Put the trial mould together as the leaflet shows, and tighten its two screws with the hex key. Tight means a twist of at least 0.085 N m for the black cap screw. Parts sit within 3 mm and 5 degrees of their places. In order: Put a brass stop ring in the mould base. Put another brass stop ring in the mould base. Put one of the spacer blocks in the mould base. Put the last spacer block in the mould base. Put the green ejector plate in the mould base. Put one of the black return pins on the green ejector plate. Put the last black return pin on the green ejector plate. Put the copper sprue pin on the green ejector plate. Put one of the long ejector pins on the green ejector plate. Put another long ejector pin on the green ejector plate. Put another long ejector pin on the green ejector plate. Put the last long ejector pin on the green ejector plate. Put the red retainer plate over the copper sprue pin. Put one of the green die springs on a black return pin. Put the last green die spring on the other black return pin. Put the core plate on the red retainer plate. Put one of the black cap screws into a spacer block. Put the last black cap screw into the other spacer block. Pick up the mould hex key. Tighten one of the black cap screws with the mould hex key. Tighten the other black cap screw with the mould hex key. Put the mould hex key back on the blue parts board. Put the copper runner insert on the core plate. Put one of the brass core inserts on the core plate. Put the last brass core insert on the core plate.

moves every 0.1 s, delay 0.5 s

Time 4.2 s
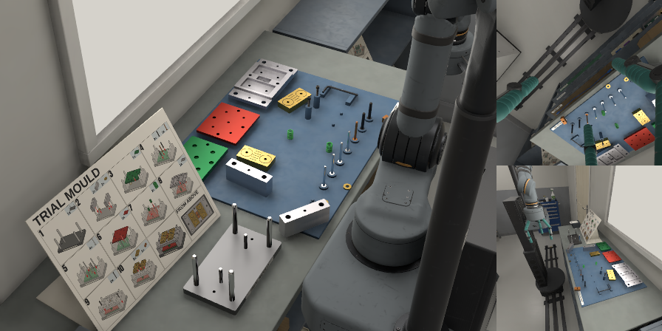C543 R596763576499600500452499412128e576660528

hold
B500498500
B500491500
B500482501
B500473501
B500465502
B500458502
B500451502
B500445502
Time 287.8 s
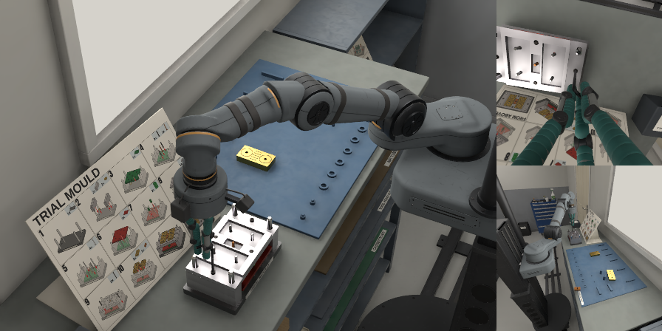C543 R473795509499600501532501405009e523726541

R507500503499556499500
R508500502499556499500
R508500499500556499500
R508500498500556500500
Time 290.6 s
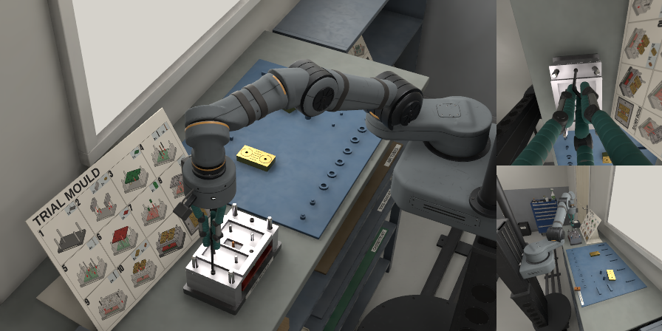C543 R477794514500600500404500472009e525724548

R498500493500442500500
R500500492501442500500
R502500492501442500500
R504500492501442500500
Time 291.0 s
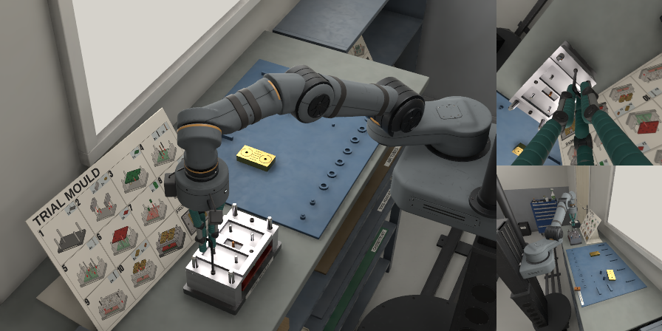C543 R474794512500600500462501408009e523725545

R505500494500442500500e503499500
R506500496500442500500
R507500498500442499500
R508499498501442499500
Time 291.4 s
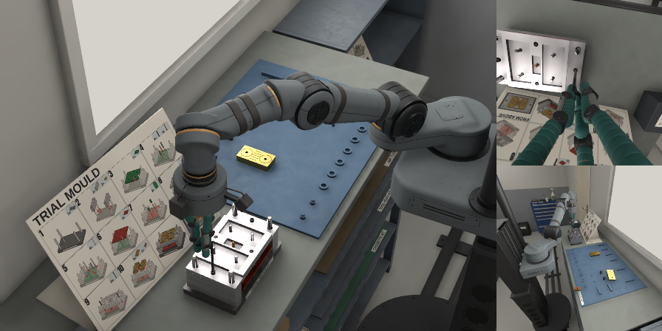C543 R474794508500600500548500412009e523726541

R509500499501442500500
R509500501501443500500
R506499504500450500500
R504500504500460500500
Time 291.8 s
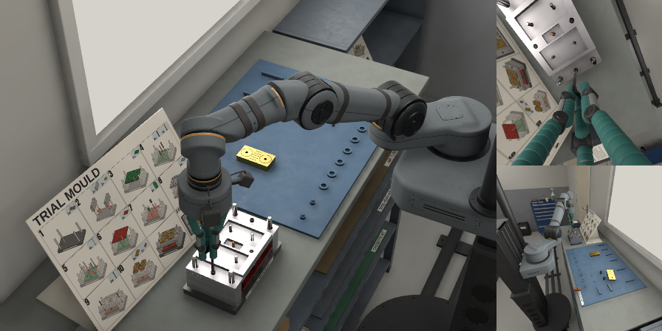C543 R476794506500600500600500493009e525724540

R503500502500472499500
R502500501500482499500
R501501500500491500500
R500503501
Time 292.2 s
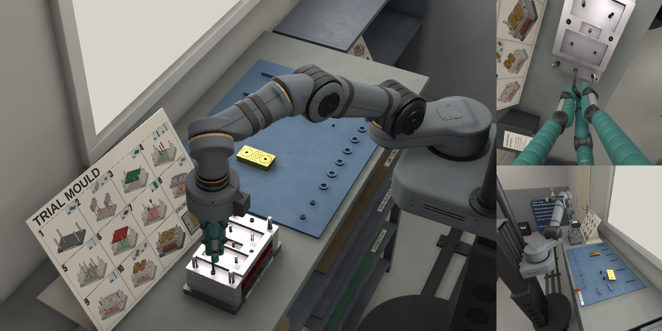C543 R479794506500600500577500564009e527721541

R500503501
R500503500
R500502500
hold
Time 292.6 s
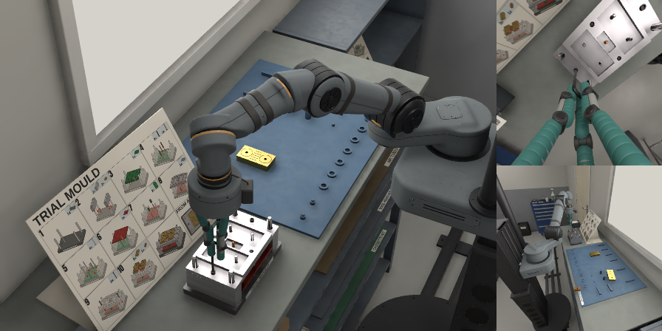C543 R481794507500600500547500588009e528719543

hold
R499500499500512500500
R497500498500526500500
R496500497500536500500
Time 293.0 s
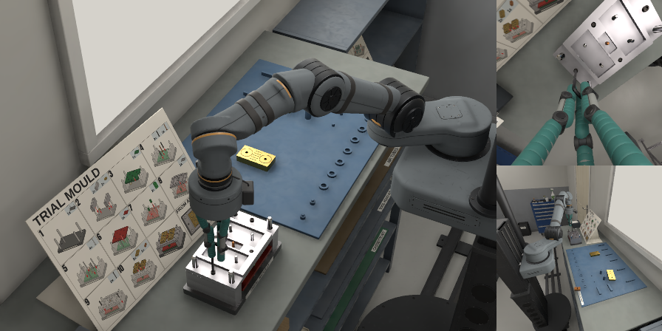C543 R481795507500600500547500588009e528719543

R494500497500544500500e496509496
R493500498500551500500e495510496
R492500499500555500500e495508495
R492500501500557501500e495507497
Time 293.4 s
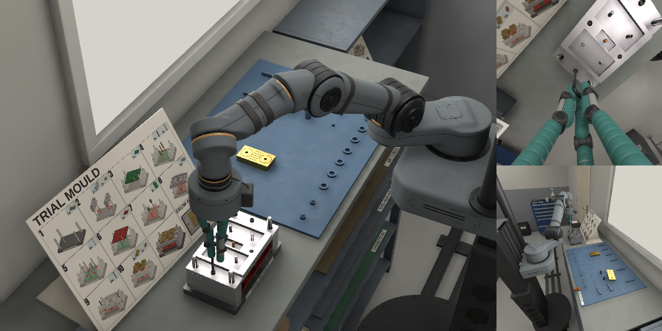C543 R480795507500600499558500582009e528720543

R493500503500557501500
R493500505499557500500
R494501506499557500500
R496501506500557500500
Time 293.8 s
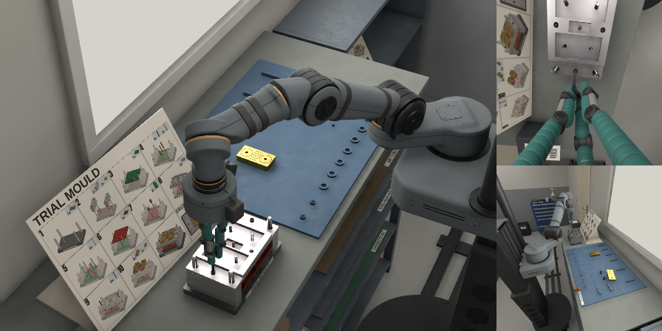C543 R478795505500600500597500524009e526723541

R497501507500557500500
R499501508500557500500
R501501508500557500500
R502501507500558500500e502500510
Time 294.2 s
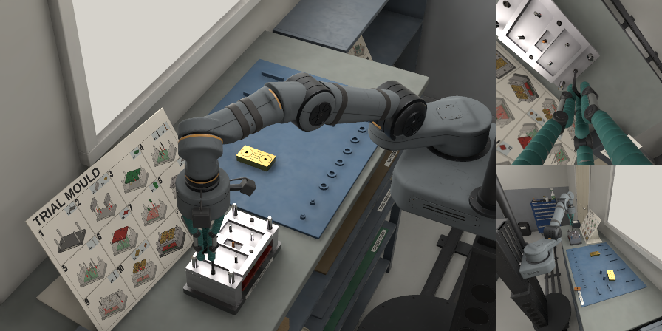C543 R474795507500600500573500432009e523726541

R504500507500558500500
R505500506499557500500
R506500504499557500500
R507500503499557500500
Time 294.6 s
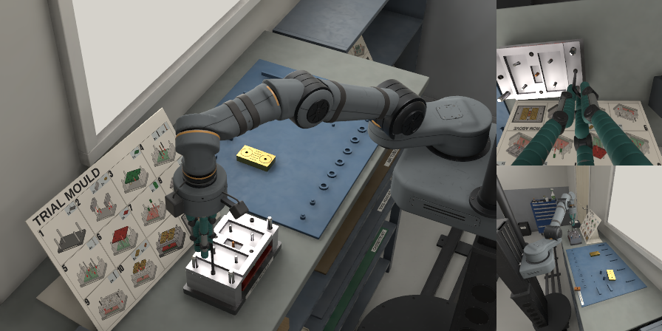C543 R473795510500600500506500400009e522726542

R508500501500554500500
R506500500500538499500
R503500499499522499500
R502500499499515499500
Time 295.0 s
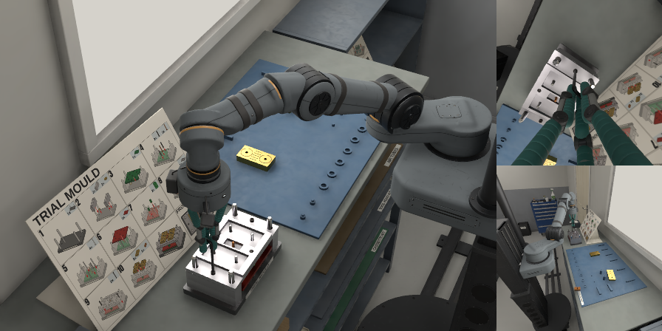C543 R476796513500600500420500441009e524724547

R502500499500513500500
R502500499500513500500
R502500499500513500500
R502500499499513500500
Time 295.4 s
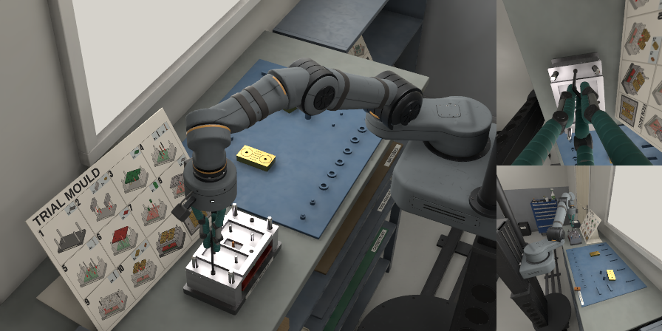C543 R478796514500600500400500493009e525723549

R502500499499513500500e500504503
R501500499499512500500
R501500499500512500500
R501500498500513500500
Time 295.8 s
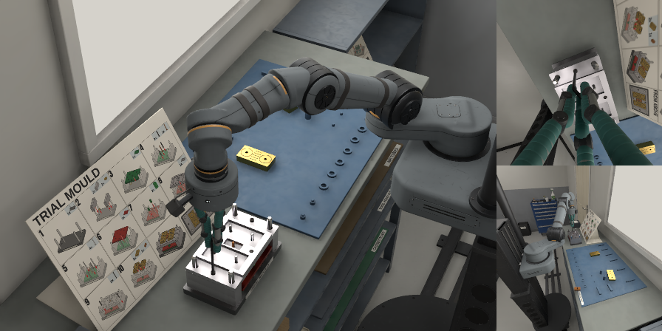C543 R479796513501600500401500517009e526723549

R501500498500513500500
R501500499499513500500
R501500499499513500500
R501500499499509500500
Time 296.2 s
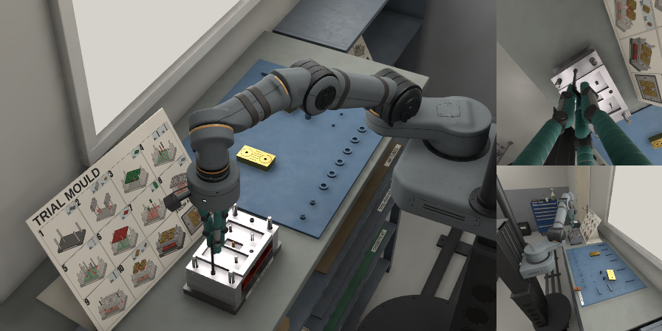C543 R480796513501600500406501533009e526724550

R500500500500496500500
hold
hold
hold
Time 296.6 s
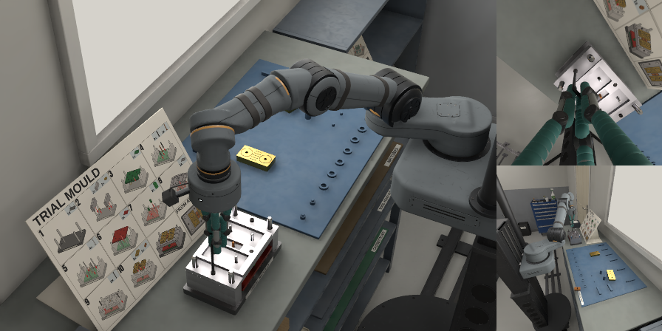C543 R480796513501600500414501552009e526724549

hold
R500499500500503500500
R500499500500505500500
R500499500500504500500
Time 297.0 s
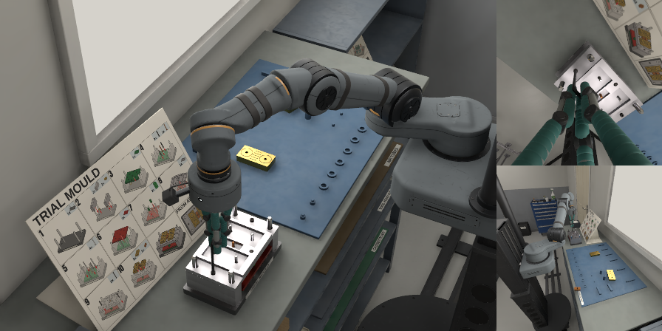C543 R480796513501600500414501551009e526724550

hold
hold
R500499500500502500500
R500499500500504500500
R500499500500504500500
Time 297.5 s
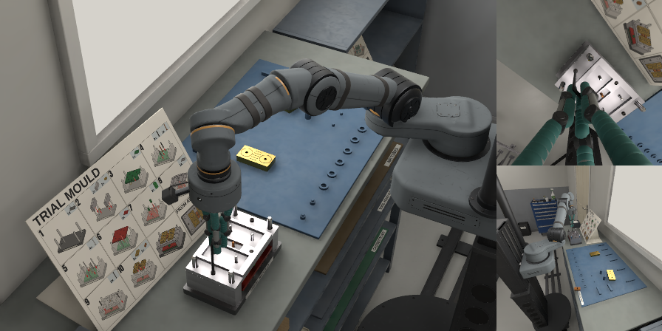C543 R480796513501600500416501555009e526724550

hold
R500499500
hold
R500499500500499501500
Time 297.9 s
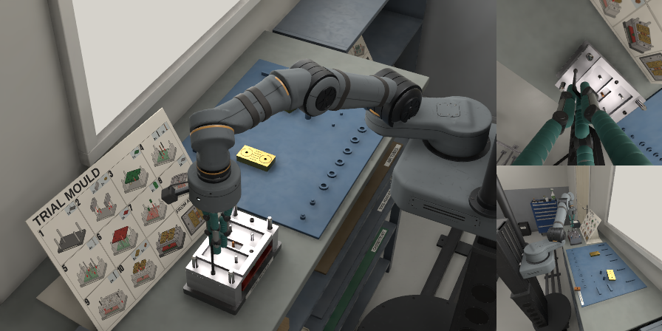C543 R480796512501600500417501556009e526724550

R500499501500495501500
R499498501500492500500
R499495501500494500500
R500492500
hold
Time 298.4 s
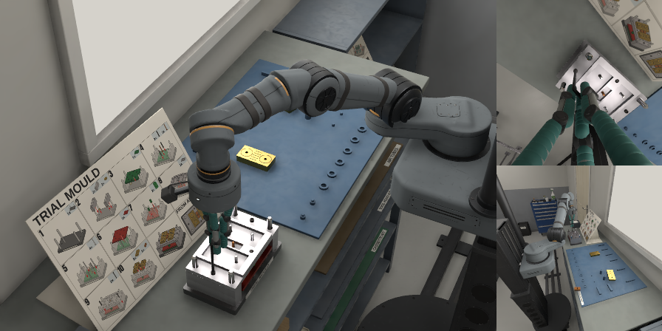C543 R480796512501600500419501558009e526724549

R500498500
hold
hold
R501492501
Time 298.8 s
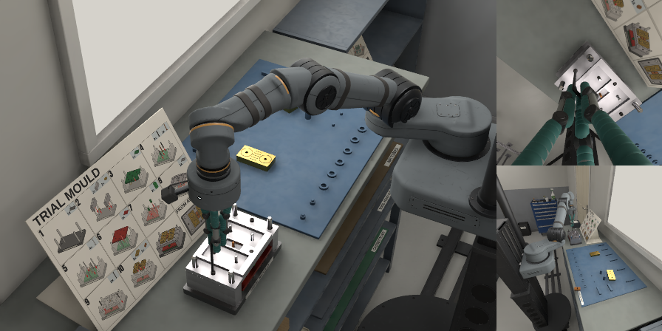C543 R480794513501600500414501551009e526723549

R503484506500498500500
R507483520500491500500
R512486536500485500500
R516492548500482499500
